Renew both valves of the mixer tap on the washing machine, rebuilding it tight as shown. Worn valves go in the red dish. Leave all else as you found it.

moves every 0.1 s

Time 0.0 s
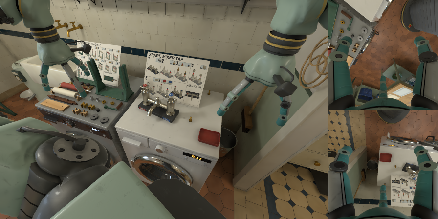C544 R557564319500600500427500569142t500418647i571541647m429541647e593514259 L418570354500600500573500431142t500582647i571459647m429459647e383518293 E543544

R500499498 L500499498
L501499498
L503503499499501500500
L508509500499502499500e499511512
L514518502497503498500e499518519
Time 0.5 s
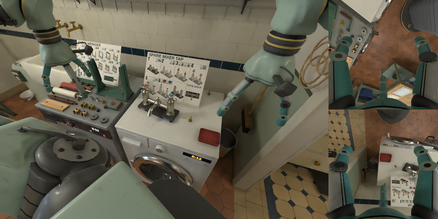C544 R557564319500600500427500569142t500418647i571541647m429541647e593514259 L419572355500600499572499431142t500582647i571459647m429459647e383519294 E543544

L522526503496505497500e499528527
L531533504495507497500e502533535
L540537505495509497500e505540542
L550538505495511497500e511543549
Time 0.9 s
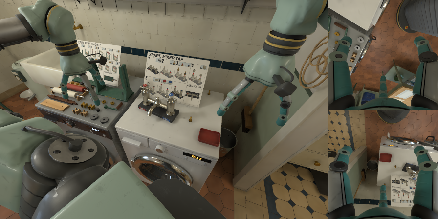C544 R557564319500600500427500569142t500418647i571541647m429541647e593514259 L429583356503600493566493426142t500582647i571459647m429459647e383529303 E543544

L558538504495513498500e517545554
L565536502496515498500e525547558
L571532500498517499500e532544559
L574527498500518499500e538540558
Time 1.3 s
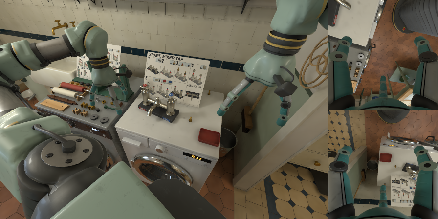C544 R557564319500600500427500569142t500418647i571541647m429541647e593514258 L450595357504599488553488416142t500582647i571459647m429459647e390543320 E543544

L575521495502518500500
L574515493503518500500
Re498501502 L571509490505517500500e552523548
L566504489506516500500e552516543
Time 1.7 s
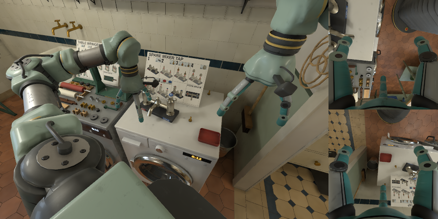C544 R557564319500600500427500569142t500418647i571541647m429541647e593513258 L470600356501599490537490408142t500582647i571459647m429459647e405553337 E543544

L558500488507514500500e549509535
L549497489506513500500e545505529
L540496489506511500500e539502523
L530496491505508500500
